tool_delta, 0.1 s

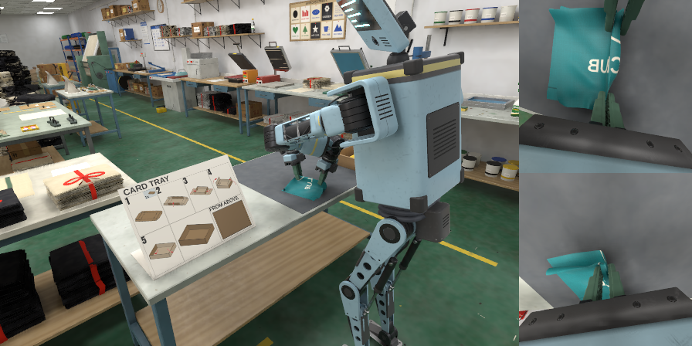R 162 632 1401, 20 96 -22, 67 3 75, 12. L 257 631 1328, -23 96 13, 66 5 75, 4. Base. Camera 1474, -2 40 92, 100 5 0

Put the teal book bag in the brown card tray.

R494498478501500503495 L506490479496500503501 B500500500
